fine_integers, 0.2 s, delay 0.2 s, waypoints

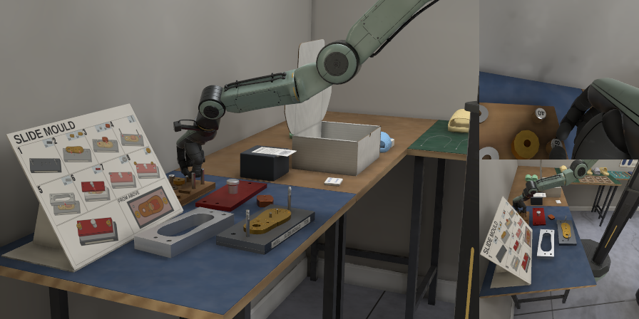R 634 428 29, 0 0 -100, 100 -5 0, 3, tips 22 39 129, 24 69 131, 8 53 80, -13 50 71. Base. Camera -1077 1223 545, 85 -47 -24, -49 -87 0
63367,42794,2876,-22788,-21598,-50,322,2206,3865,12903,2448,6887,13096,840,5306,8043,-1336,5012,7110,0,0,0

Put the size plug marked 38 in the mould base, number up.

63328,42830,3409,-22690,-21700,-73,36,2232,4217,12773,2529,6493,12897,838,5306,8019,-1333,5025,7069,-113,-1,0
